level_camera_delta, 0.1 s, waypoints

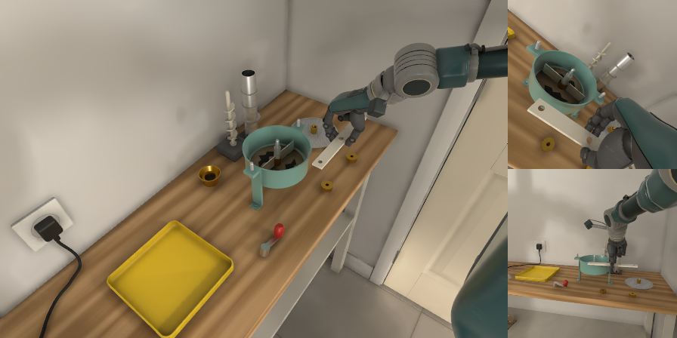R 177 496 582, 0 100 1, -78 -1 62, 19, tips 15 28 124, 23 63 125, 6 63 125, -10 41 57, -22 41 52. Base. Camera 640, -3 71 70, 100 4 0

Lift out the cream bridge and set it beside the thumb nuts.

R514546517500499501485t501512496i499493498m499493497r500500500l500501499 B500500500
